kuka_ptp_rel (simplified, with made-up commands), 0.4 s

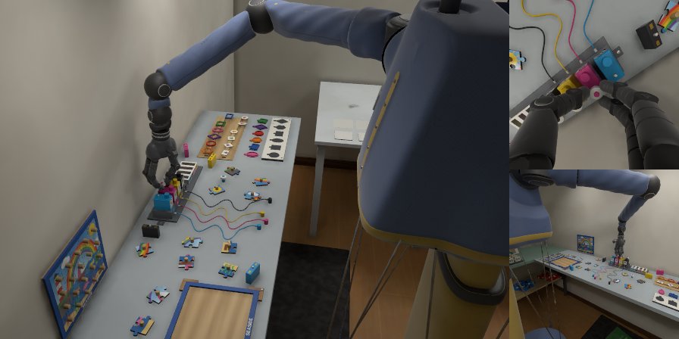R joints 87 41 -113 87 -62 -1 85, 814 -307 916, 5 3 -100, 62 78 5, 14, tips 0 -18 177, 15 18 178, -15 18 178. Torso joints 880. Base. Camera 265 1012 1842, 14 -84 -53, -99 -17 1

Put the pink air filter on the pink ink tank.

GRIP(23.2)
SET_thumb({thumb_x 0.0, thumb_y -4.9, thumb_z 0.2})
SET_index({index_x 0.0, index_y 4.1, index_z 0.1})
SET_middle({middle_x 0.0, middle_y 4.1, middle_z 0.0})
